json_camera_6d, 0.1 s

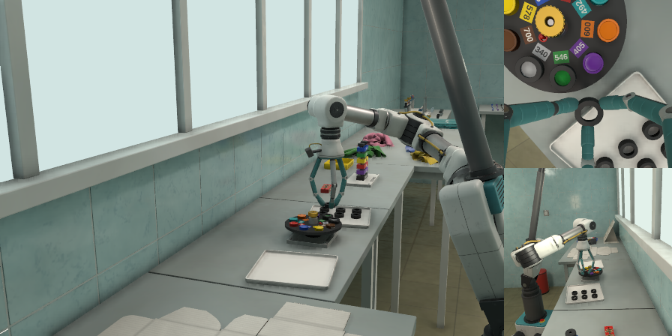R 239 109 1654, 3 98 21, -5 -21 98, 27, tips 0 -19 199, 18 10 199, -17 10 199. Base. Camera 1361, -2 -98 -21
{"arm": {"position": [0.239, 0.109, 1.654], "rotation": [-0.998, 0.036, -0.046, -0.052, -0.213, 0.976], "gripper": 0.027, "thumb": [0.000, -0.019, 0.199], "index": [0.018, 0.010, 0.199], "middle": [-0.017, 0.010, 0.199]}, "base": [0.000, 0.000, 0.000]}

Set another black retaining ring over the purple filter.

{"arm": {"position": [0.196, 0.109, 1.631], "rotation": [-0.997, 0.034, -0.073, -0.078, -0.208, 0.975], "gripper": 0.012, "thumb": [0.000, -0.004, 0.194], "index": [-0.002, -0.001, 0.191], "middle": [0.003, -0.002, 0.192]}, "base": [0.000, 0.000, 0.000]}
